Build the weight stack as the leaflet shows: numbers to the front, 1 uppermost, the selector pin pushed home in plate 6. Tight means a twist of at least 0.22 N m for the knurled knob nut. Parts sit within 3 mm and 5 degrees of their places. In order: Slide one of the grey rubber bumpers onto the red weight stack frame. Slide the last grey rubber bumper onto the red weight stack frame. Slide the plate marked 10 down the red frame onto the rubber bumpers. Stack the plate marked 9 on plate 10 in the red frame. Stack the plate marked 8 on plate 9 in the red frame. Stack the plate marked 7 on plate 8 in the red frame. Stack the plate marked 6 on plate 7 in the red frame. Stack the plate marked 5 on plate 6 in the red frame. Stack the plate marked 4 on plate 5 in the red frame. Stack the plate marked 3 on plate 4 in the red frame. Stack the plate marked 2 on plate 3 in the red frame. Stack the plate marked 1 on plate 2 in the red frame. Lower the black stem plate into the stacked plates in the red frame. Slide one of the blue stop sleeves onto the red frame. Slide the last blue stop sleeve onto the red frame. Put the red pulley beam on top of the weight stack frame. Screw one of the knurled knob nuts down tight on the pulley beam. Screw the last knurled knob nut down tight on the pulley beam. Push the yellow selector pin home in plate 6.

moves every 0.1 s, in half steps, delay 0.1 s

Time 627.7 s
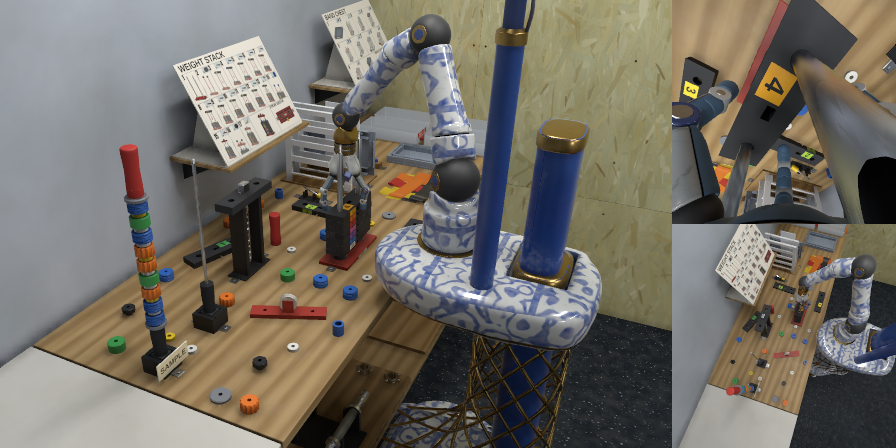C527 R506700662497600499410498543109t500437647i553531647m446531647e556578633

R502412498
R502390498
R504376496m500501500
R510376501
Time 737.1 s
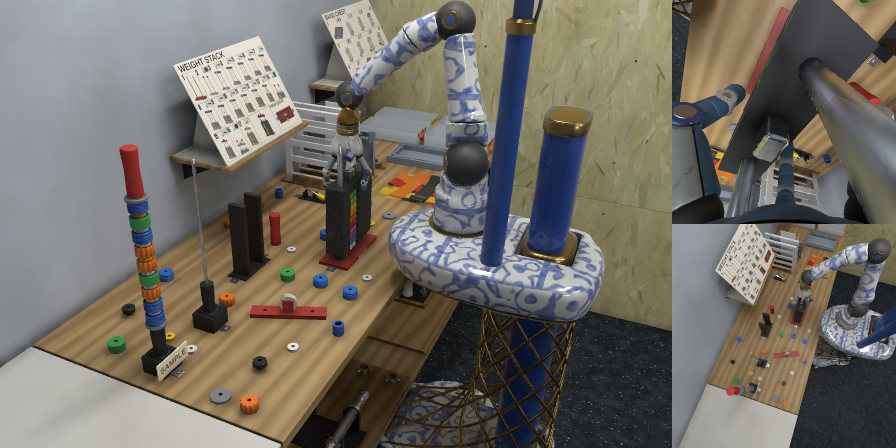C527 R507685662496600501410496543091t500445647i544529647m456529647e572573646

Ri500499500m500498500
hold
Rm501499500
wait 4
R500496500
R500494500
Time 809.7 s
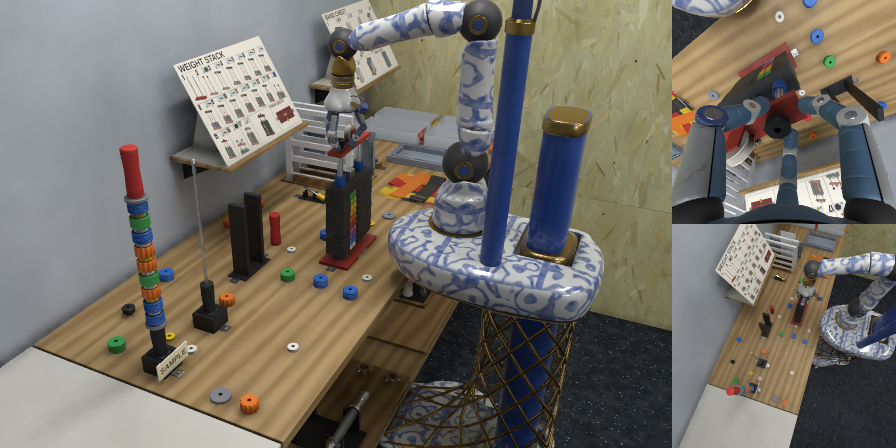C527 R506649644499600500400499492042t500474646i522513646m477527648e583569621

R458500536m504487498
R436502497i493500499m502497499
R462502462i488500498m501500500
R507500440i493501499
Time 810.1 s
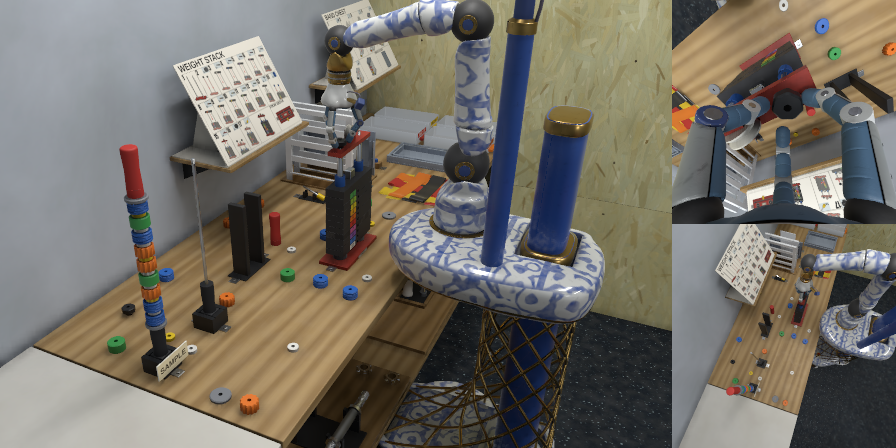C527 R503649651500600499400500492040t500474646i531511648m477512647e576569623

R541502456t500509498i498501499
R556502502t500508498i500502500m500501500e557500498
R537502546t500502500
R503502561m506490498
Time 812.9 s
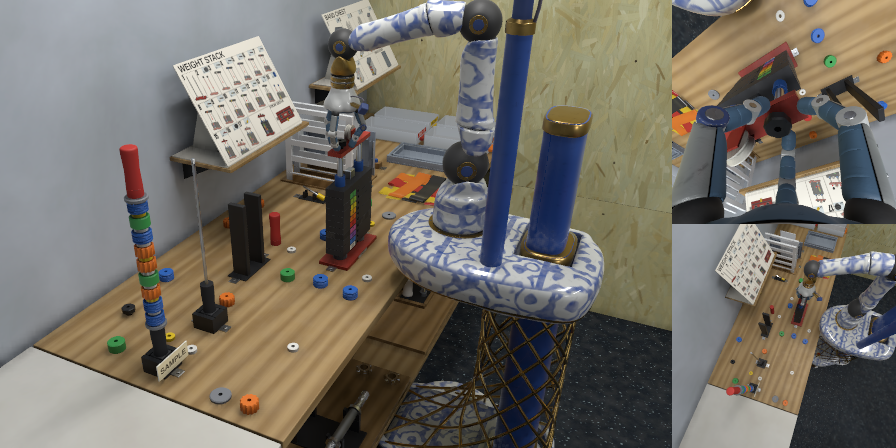C527 R506649645499600500400499492041t500475647i522513646m475525648e584569622

R458502534m505490498
R436502497i493500499m502498500
R462502464i488501498
R505500440i493501499m499501500
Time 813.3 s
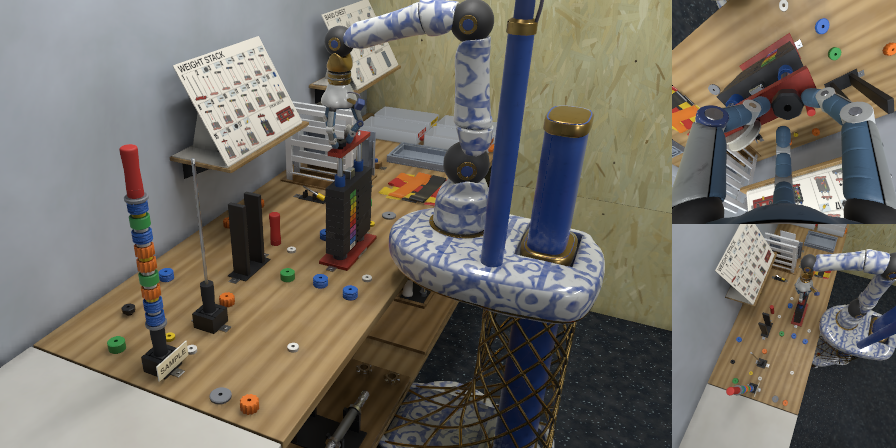C527 R501650651500600500400500492039t500472647i527512647m478512646e576569623

R541502454t500509498i498501500
R556502500t500508498
R539500547t500502499
R503500563i501500500m506490498
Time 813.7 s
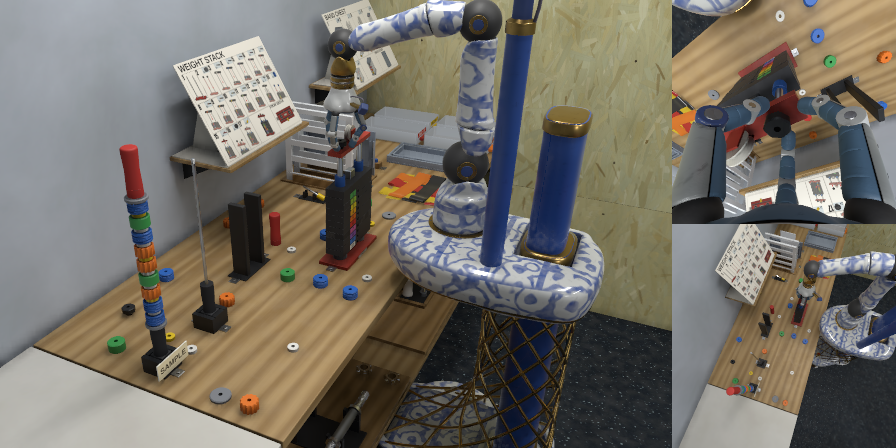C527 R506650644499600500400499492042t500475646i522513646m474524648e584569622

R458500534t500499500m505490498
R436502497i493500499m501497500
R462502462i488501498
R501500438t500502500i493501499m499501501
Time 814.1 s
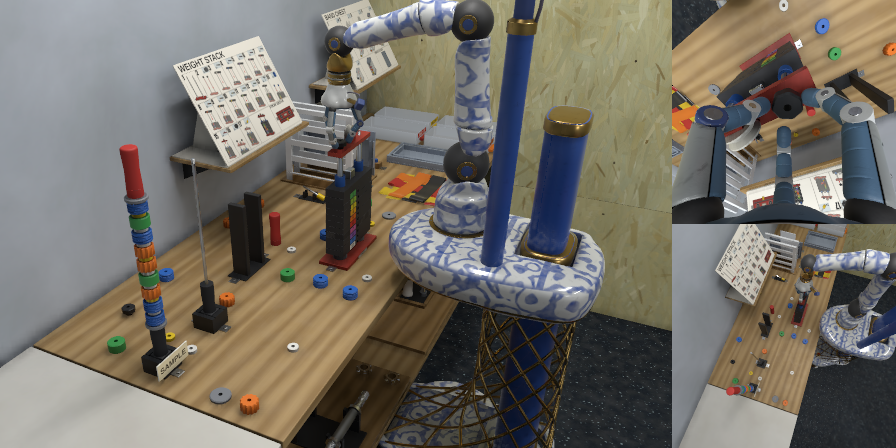C527 R501650651500600500400500492039t500472647i528512647m478512646e576569623

R510502445t500509498i498501499m500501500
Rt500509498i500501500
Rt500502500
hold
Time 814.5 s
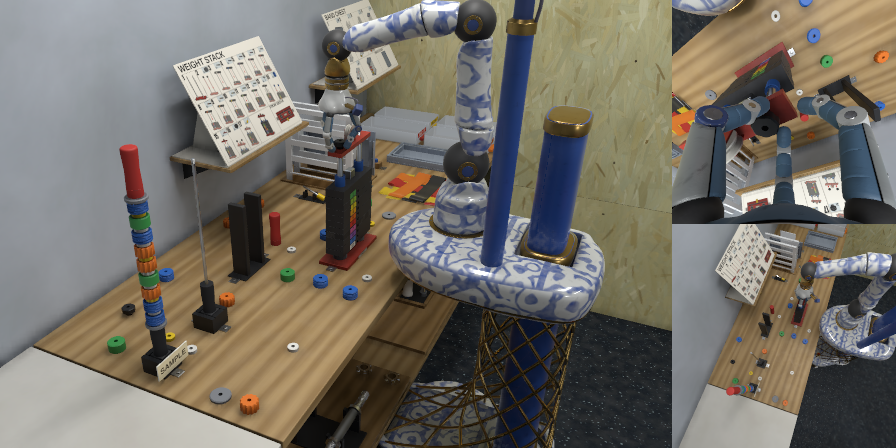C527 R501650642500600500400500492035t500474646i522513646m478513647e579569622

Rt500499500
R514500504t500499500
R545500515
R551500534
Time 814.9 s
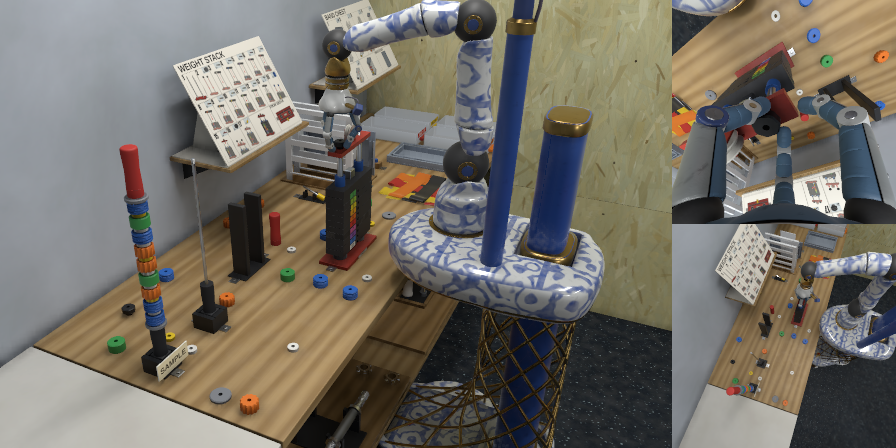C527 R502650642500600500400500492035t500474646i522513646m478514646e580569622

R526500559m499493500
R487500561m495483500
R453500527m494482500
R446502482i491499499m498493500
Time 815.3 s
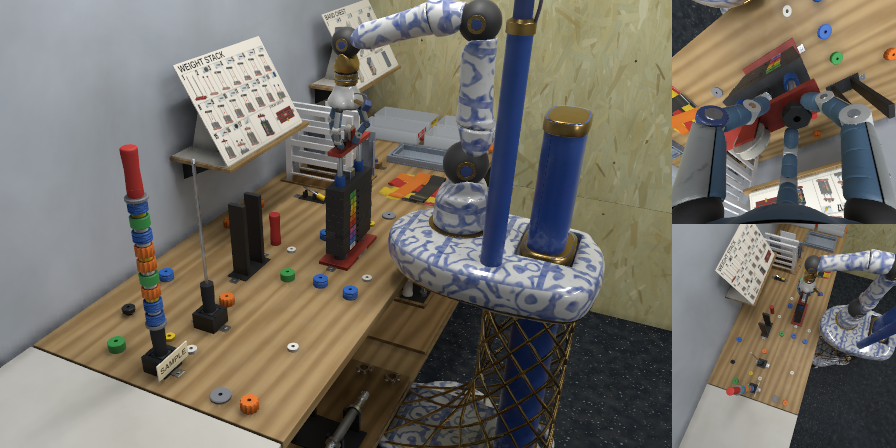C527 R506650651500600499400500491042t500474646i532512648m479518647e581569623

R474502449i485504498m499498500
R520500444i495501499m500501500
R552502464t500509498i499501500m500501500
R550500518t500506498
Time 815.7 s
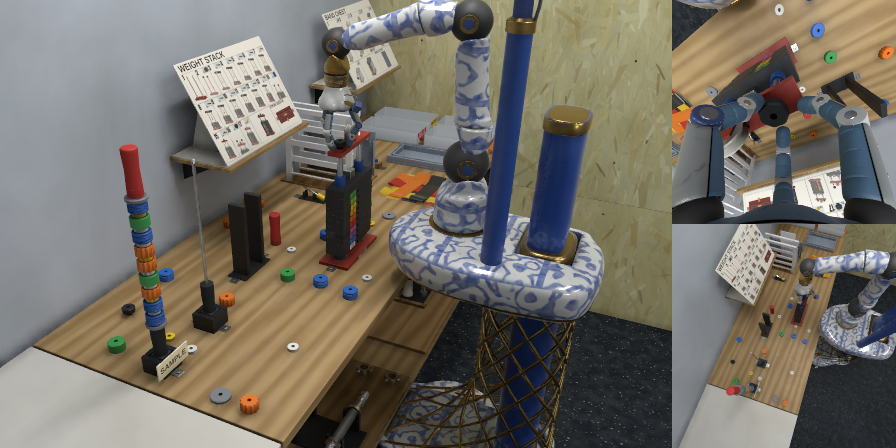C527 R502650645500600500400500492038t500470647i522513646m477512646e579569622

R524502557t500501500m507492499
R484500553m508489498
R444500518m504495499
R441502483i489502498m500499499
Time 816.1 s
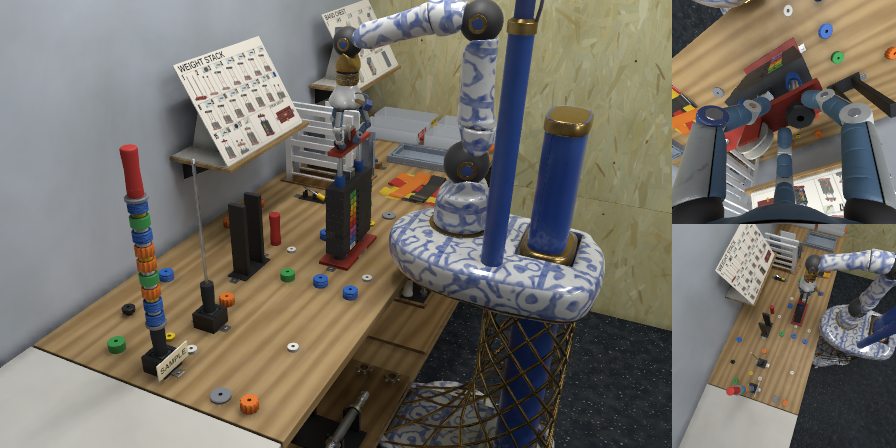C527 R507650651500600499400500492041t500474646i532510648m477514647e581569623

R478502449i486504498m499500500
R523500442i496501499
R552502468t500509497
R550500520i501500500
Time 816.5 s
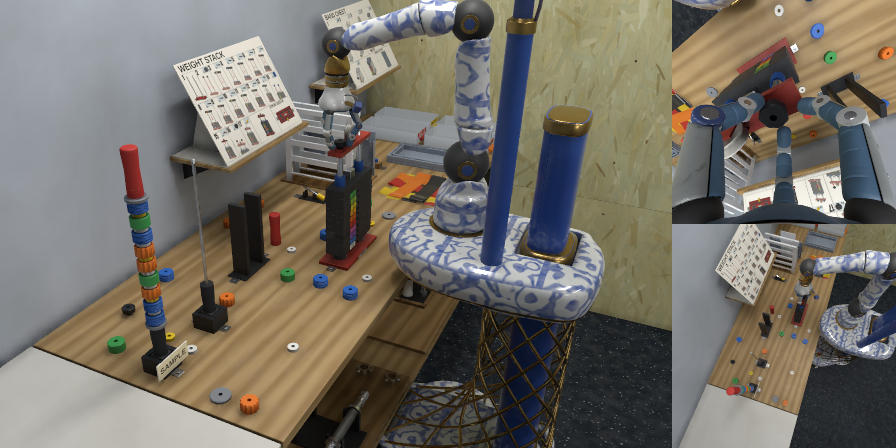C527 R502650645500600500400500492037t500471648i521513646m478513646e579569622

R524502557t500501500m505493499
R486502555t500499501m504485499
R445500520m502491499
R441502483i489502499m500497499
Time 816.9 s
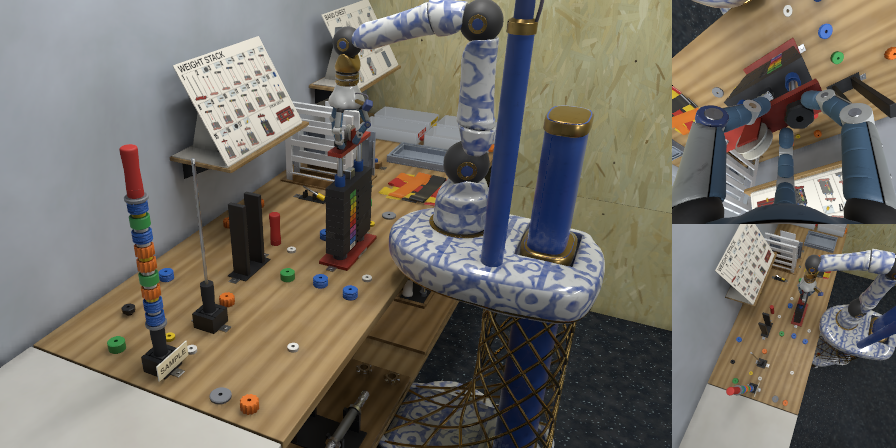C527 R507650651500600499400500492042t500474646i532510647m478515647e581569623

R473502451i485508499m499500500
R520500444t500505499i495502500
R552500470t500510498i499500500
R550500520i502500500
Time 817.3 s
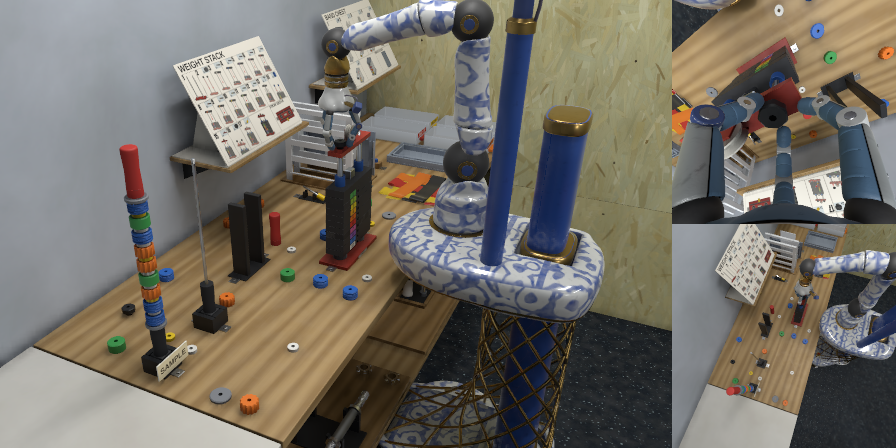C527 R502650645500600500400500492037t500470648i521513646m478513647e579569622

R524502557t500501499m505493498
R486500555t500499500i501500500m504486498
R445500520m502492498
R441502483i490499499m500497500
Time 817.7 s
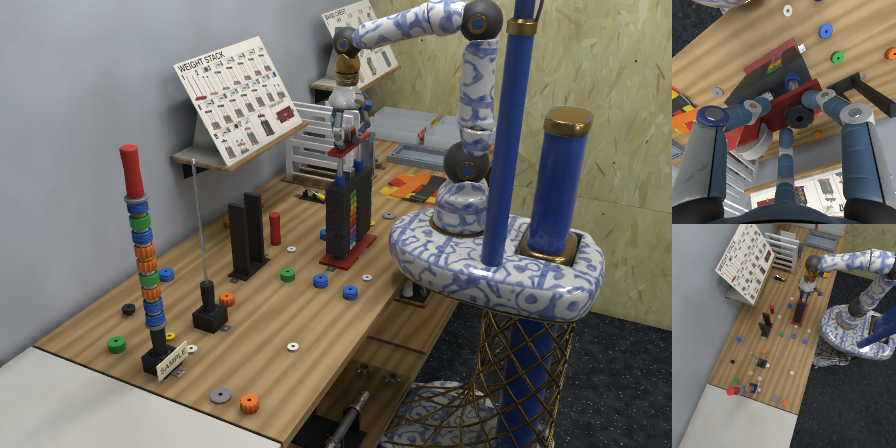C527 R507650651500600499400500492042t500475646i532511648m478515647e581569623

R475502451i487504498m499499500
R521500442i495502499
R552500470t500510498i499502500
R550500520
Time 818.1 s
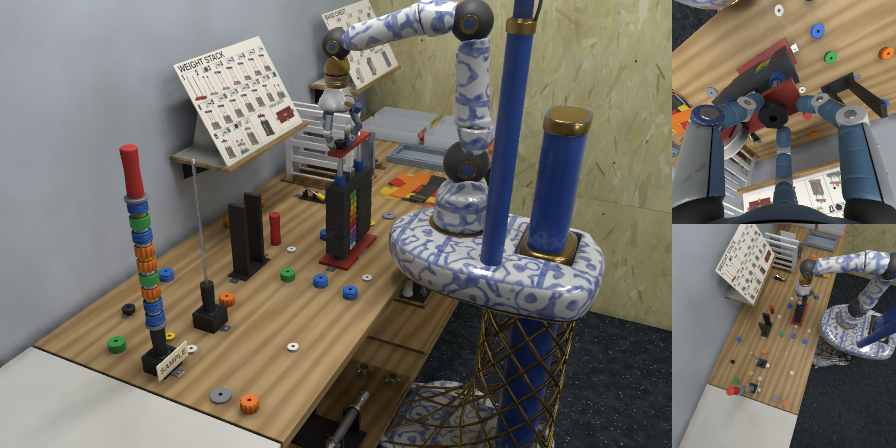C527 R501650646500600500400500492040t500467648i523511646m478512646e579569622

R524500557t500501500m505493499
R486500555t500499500m503484499
R447500520
R441502483i489502499m501498500
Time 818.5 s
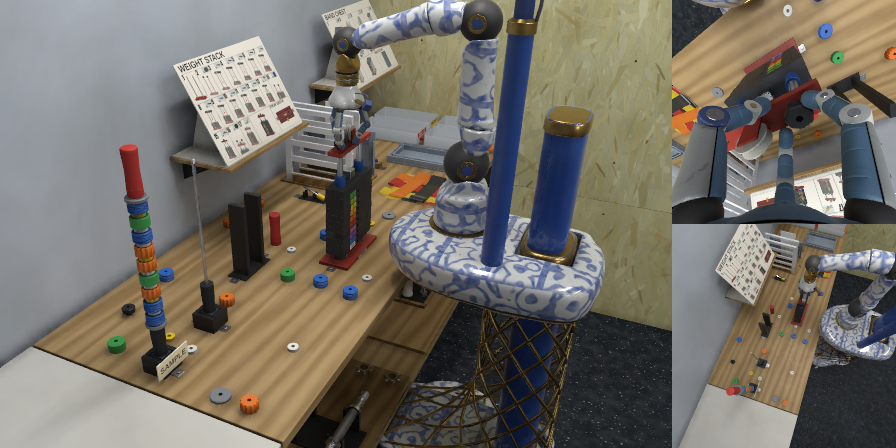C527 R506650651500600499400500492041t500475647i532510648m477514647e581569623

R473502451i485508499
R520500444i495502499m499501500
R552500470t500510498i500500499
R550500520e548500505
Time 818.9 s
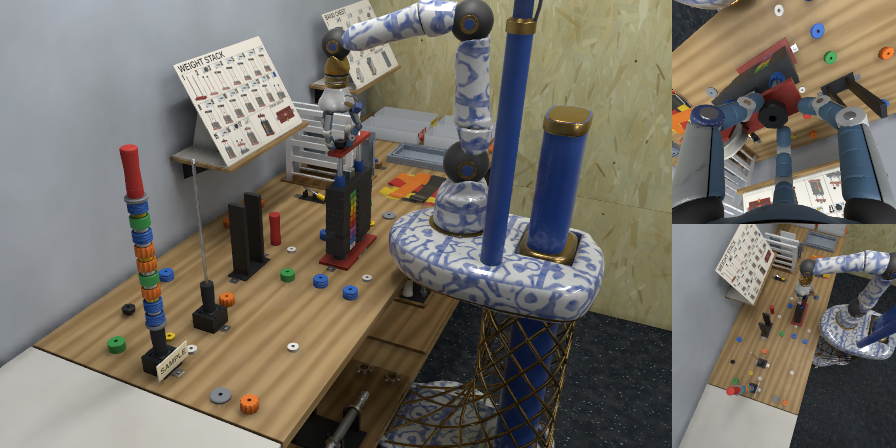C527 R502650645500600500400500492037t500471647i521514647m478513647e579569622

R524502557t500501499i501500500m505493498
R486500555t500499500m503484498
R447498520
R441502483i491499499m501498500
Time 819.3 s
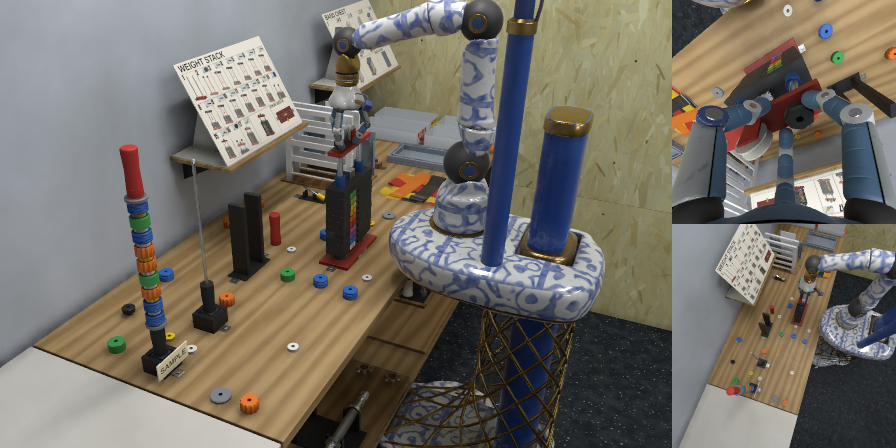C527 R507650651500600499400500492042t500475646i532511648m477514646e581569623

R475502451i487503498
R507500438t500505499i495502500m499501501
R507500455t500510498i498502500
Ri500502500
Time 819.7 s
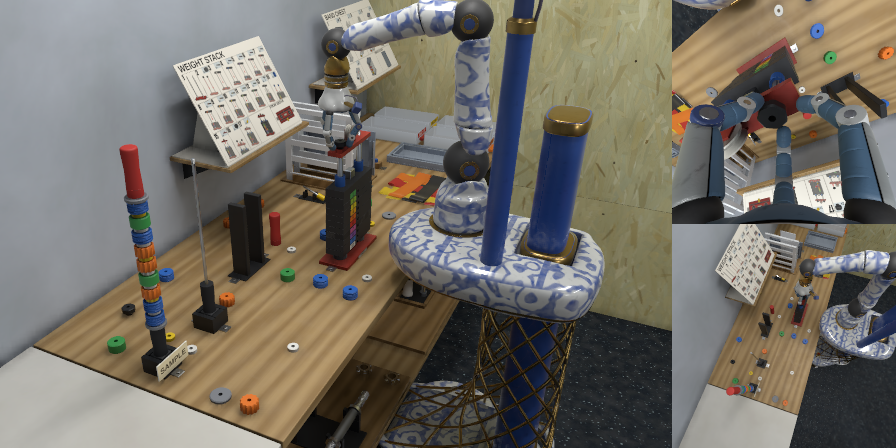C527 R501650644500600500400500492037t500470648i522511646m478512647e578569623

Rt500501500i501500500
Rt500499500
R514500504
R545500515
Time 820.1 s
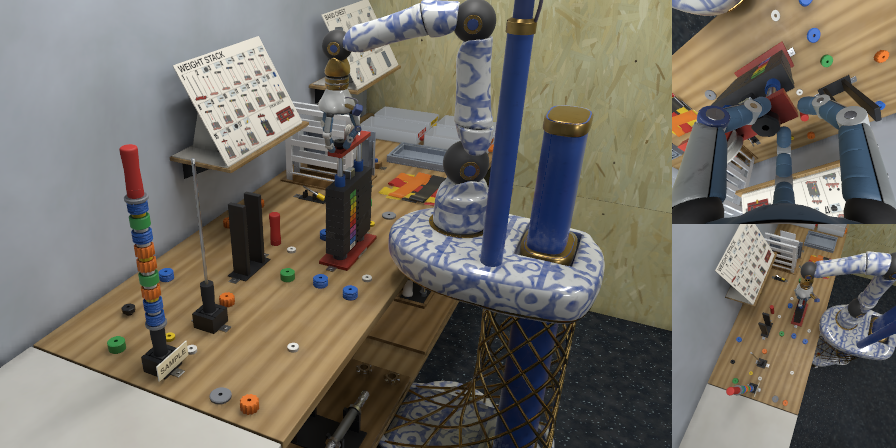C527 R501650642500600500400500492035t500475647i522513646m477513647e579569623

R553500534
R526500559m500493499
R486500557m501484498
R445500520m501489498
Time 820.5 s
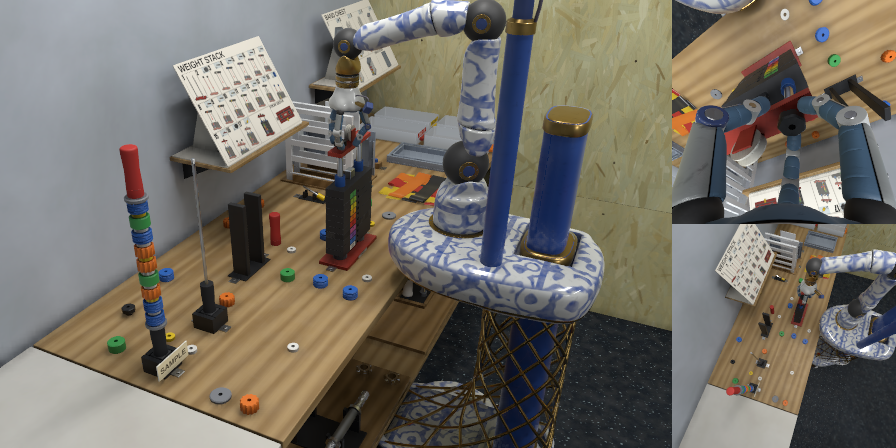C527 R508650649499600500400499492040t500474647i524513647m477522648e583569623

R442502481i490501499m499496500
R473502451i486506499
R518500446i494502499m500501501
R543500475t500510498i498502500
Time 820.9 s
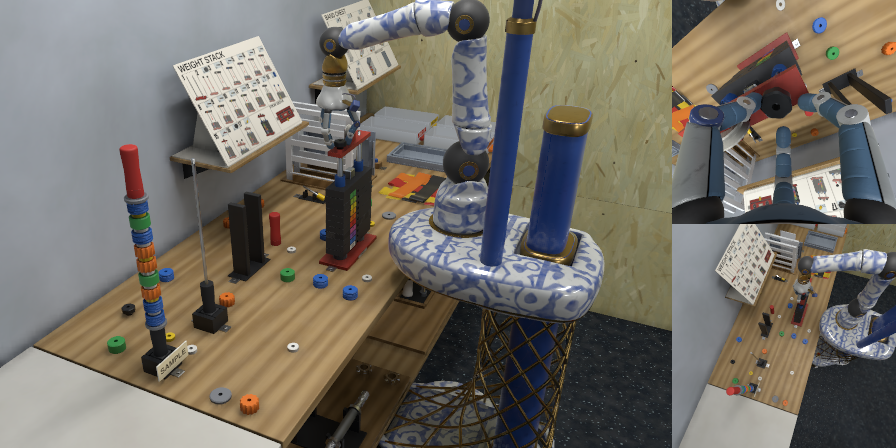C527 R500650648501600500400501492042t500466648i524511647m477512646e576569623

R537500512t500505499i500501500
R509500525t500501500i501500500m503494498
R488500517500480498500t500499500i501500500m503491498
R487500509500436498500m504491498
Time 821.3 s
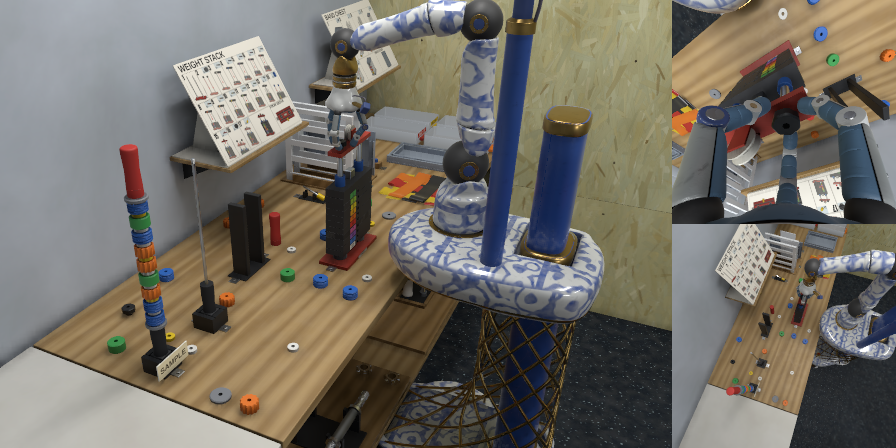C527 R505650647499600500400499492038t500475647i522513647m476521648e582569623

R496500504500422500500m501495499
R500500500500452500500m499498500
Rm499500500
hold
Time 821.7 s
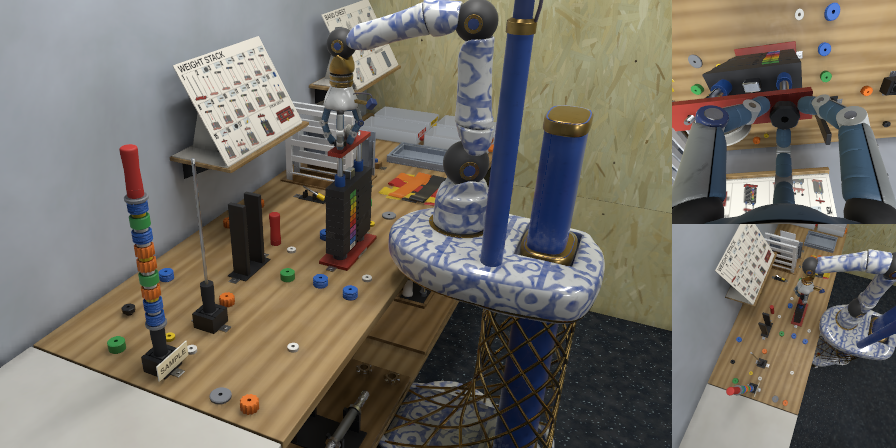C527 R504650648500600500412500453035t500474647i522513647m478512646e580569623

hold
Rt500505500i496497500m504498500
Rt500511500i491495500m509495500
Rt500512500i490494500m510495500
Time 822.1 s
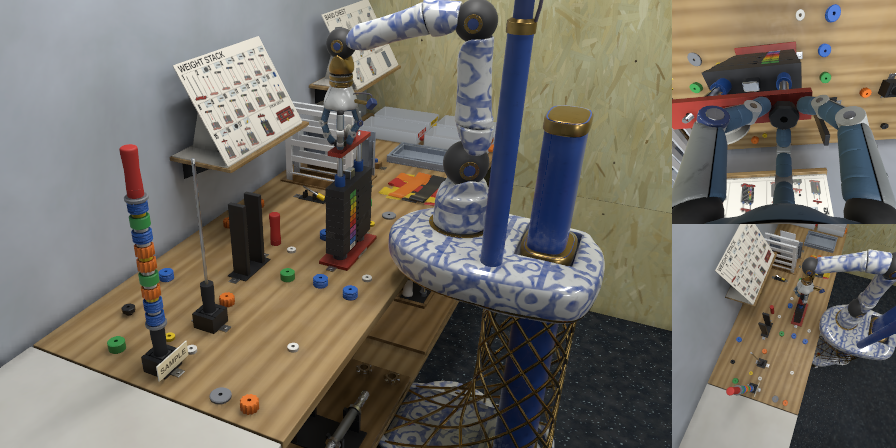C527 R504650648500600500412500452031t500477647i521512647m479511646e580569623

Rt500503498i495497497m504498498
Rt500511493i484491490m515491490
R500502500t500519488i474485481m526485482
Rt500522487i472484480m528484481
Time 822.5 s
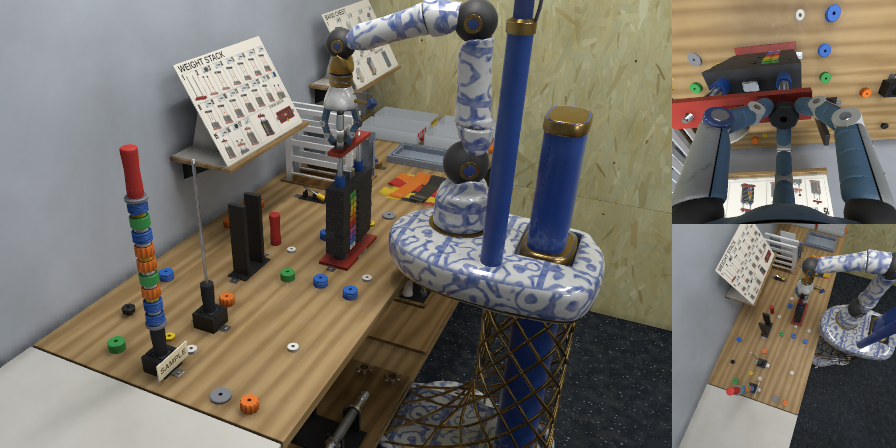C527 R504650648500600500412500452027t500479646i519510647m481511646e580569623

Rt500521488i472485482m527485482
Rm527484482
Rt500520489i472486482
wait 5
R500498500500504500500
R500498500500512500500
R500498500500526500500i472487482
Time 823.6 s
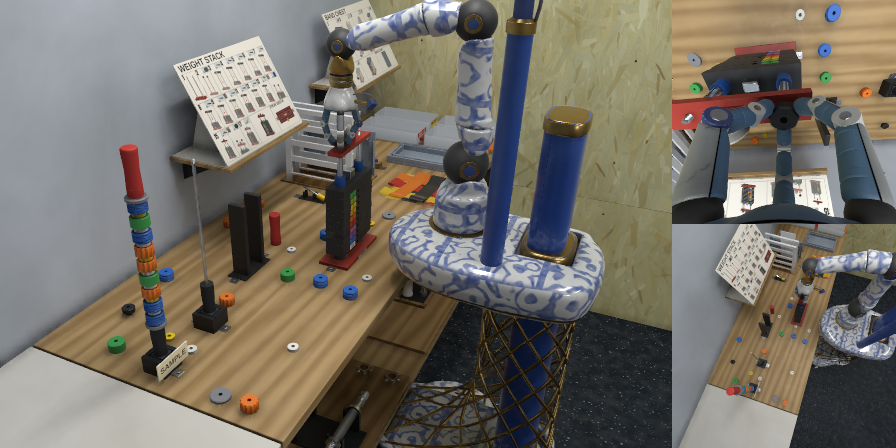C527 R504650648500600500412500453026t500480646i519509646m481511646e580569623

R500498500500542500500
R500498500500558500500i471489482m525482482
R500498500500568500500
R502496498500570500500i469490482m522480483
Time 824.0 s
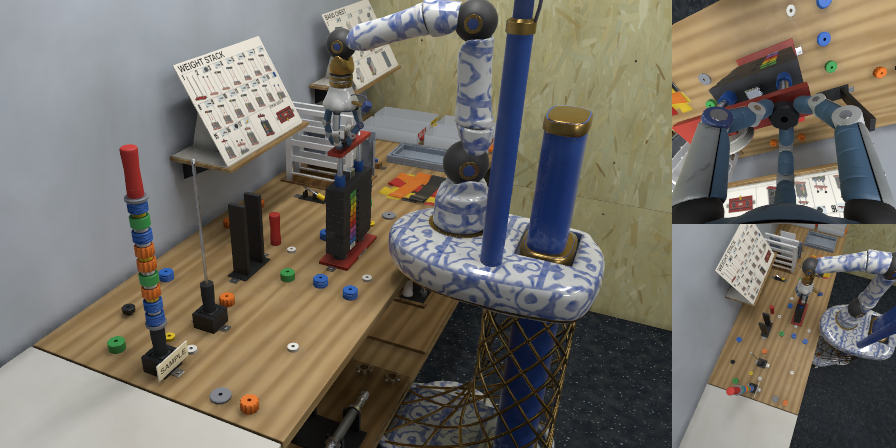C527 R504650648500600500402500480026t500480646i521508646m484513645e580569623

R502496498498562500500
R500498498498546500500i467492481m519477483
R500496498500530500500
Ri465494481m517474484
